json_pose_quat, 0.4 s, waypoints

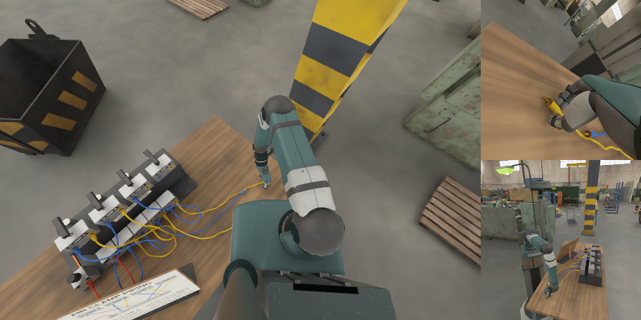R 368 64 835, -4 9 -100, -93 -36 1, 26, tips 15 26 124, 21 68 125, 4 67 126. Base. Head 3 63. Camera 3 176 1812, 45 2 -89, 5 -100 0
{"arm": {"position": [0.368, 0.064, 0.835], "rotation": [0.025, -0.822, 0.567, 0.042], "gripper": 0.026, "thumb": [0.015, 0.026, 0.124], "index": [0.021, 0.068, 0.125], "middle": [0.004, 0.067, 0.126]}, "base": [0.000, 0.000, 0.000], "head": [0.050, 1.100]}

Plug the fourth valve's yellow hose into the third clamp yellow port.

{"arm": {"position": [0.368, 0.064, 0.833], "rotation": [0.026, -0.822, 0.567, 0.042], "gripper": 0.016, "thumb": [0.015, 0.031, 0.124], "index": [0.021, 0.064, 0.125], "middle": [0.004, 0.061, 0.125]}}
